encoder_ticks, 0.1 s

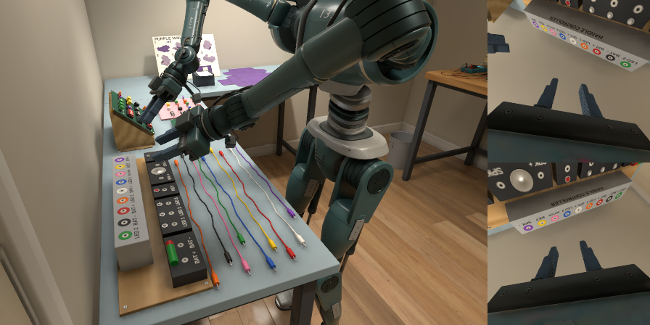R joints 120 25 -146 108 21 -25 -46, 570 -101 1049, 68 34 -65, -20 94 28, 42. L joints 109 41 -137 113 -5 -30 -40, 559 117 1055, 76 -46 -47, 30 88 -37, 42. Torso joints 488. Base. Camera 609 776 1365, -31 -82 -48, -94 35 0
3416,2331,384,3278,2292,1759,1527,42,3292,2519,492,3336,1987,1707,1594,42,488,0,0,2048

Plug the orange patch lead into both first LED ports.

3356,2310,422,3254,2466,1617,1507,42,3216,2525,560,3337,2158,1565,1549,42,489,0,0,2048
